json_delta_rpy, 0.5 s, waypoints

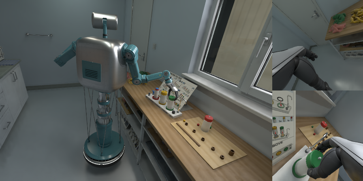R 183 -619 151, 1 0 -100, -54 -84 0, 56, tips 15 13 124, 24 83 126, 6 86 126. L 329 482 281, 0 0 -100, -100 0 0, 96, tips 15 12 123, 21 -106 124, 4 -106 125. Base. Camera -1023 -697 741, 85 31 -43, 38 -92 8

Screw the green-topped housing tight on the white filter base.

{"right": {"position": {"x": -0.4, "y": -1.2, "z": -0.7}, "rotation": {"roll": 0.0, "pitch": 0.3, "yaw": -24.0}, "grip": 0.38, "thumb": {"thumb_x": 2.9, "thumb_y": 30.4, "thumb_z": -6.4}, "index": {"index_x": -2.5, "index_y": -18.3, "index_z": -2.3}, "middle": {"middle_x": -0.3, "middle_y": -18.9, "middle_z": -3.5}}, "left": {"position": {"x": 0.3, "y": 0.3, "z": 0.2}}, "base": {"forward": 0.0, "left": 0.1, "turn_left": 0.0}}
